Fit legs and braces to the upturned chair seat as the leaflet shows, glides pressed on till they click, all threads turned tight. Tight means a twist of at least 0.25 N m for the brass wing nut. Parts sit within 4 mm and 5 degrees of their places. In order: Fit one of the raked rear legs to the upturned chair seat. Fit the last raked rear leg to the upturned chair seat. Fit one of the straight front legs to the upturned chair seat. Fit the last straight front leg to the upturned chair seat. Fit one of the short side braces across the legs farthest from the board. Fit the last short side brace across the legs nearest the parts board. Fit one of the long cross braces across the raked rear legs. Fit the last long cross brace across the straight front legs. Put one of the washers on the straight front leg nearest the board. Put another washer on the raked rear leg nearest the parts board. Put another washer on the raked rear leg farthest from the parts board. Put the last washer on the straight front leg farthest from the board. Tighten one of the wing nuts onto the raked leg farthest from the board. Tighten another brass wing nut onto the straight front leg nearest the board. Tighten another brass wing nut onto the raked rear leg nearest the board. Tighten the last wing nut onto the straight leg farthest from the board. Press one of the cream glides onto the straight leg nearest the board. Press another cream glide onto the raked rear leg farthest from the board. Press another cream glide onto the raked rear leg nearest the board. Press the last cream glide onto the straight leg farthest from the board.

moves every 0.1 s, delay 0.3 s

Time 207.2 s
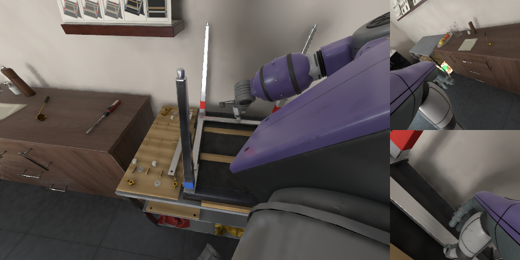C545 R555604378525597496511501599032t515523624i524570625m507570626r490540566e589512318 L371485207500600500576500435096t515512623i521394624m504394625r487393622e429481148 E450545

R446499491500472501500
R447501488500473501500
R445502486499472502500
R448503485499472502500
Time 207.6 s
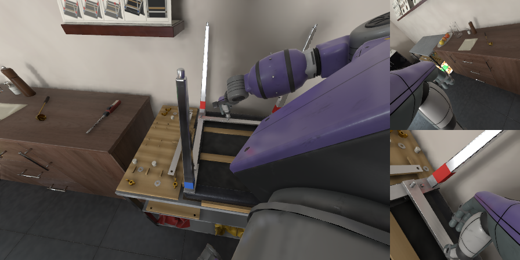C545 R537601378524597505476501597032t515523624i524570625m507570626r490540566e588515320 L371485207500600500576500435096t515512623i521394624m504394625r487393622e429481148 E450545

R450505484499472502500
R451507483499472502500
R456510485499473502500
R460513485499473502500
